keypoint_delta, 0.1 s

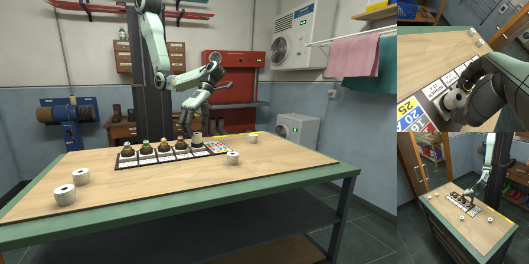R -11 199 739, 0 100 0, -76 0 -65, 56, tips 18 18 148, 31 93 150, 8 94 150, -14 50 74. Base. Camera 300, 0 27 96, 100 2 0

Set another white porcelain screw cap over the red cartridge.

R504467501503499505497499497t501499500i500501500m500501500r501498505 B500500500
